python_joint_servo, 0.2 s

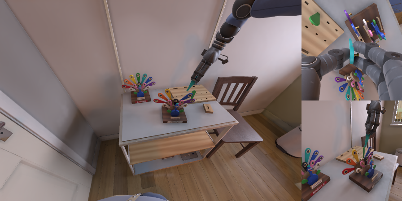R joints 134 41 -123 105 -62 42 4, 731 -183 1032, -6 32 -95, -89 40 19, 1, tips 0 -13 176, 15 11 178, -15 11 177. Torso joints 512. Base. Camera 139 7 1336, 74 12 -66, 15 -99 0
arm.servo_j([2.336, 0.710, -2.154, 1.838, -1.073, 0.725, 0.071])
arm.gripper.move(0.001)
arm.move_thumb(0.000, -0.013, 0.176)
arm.move_index(0.015, 0.011, 0.178)
arm.move_middle(-0.015, 0.011, 0.177)
torso.move(0.512)
base.move(0.000, 0.000, 0.000)

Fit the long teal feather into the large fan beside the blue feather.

arm.servo_j([2.326, 0.726, -2.154, 1.894, -0.996, 0.721, -0.168])
arm.gripper.move(0.000)
arm.move_thumb(0.000, 0.001, 0.170)
arm.move_index(0.015, 0.000, 0.173)
arm.move_middle(-0.015, 0.000, 0.173)
torso.move(0.511)
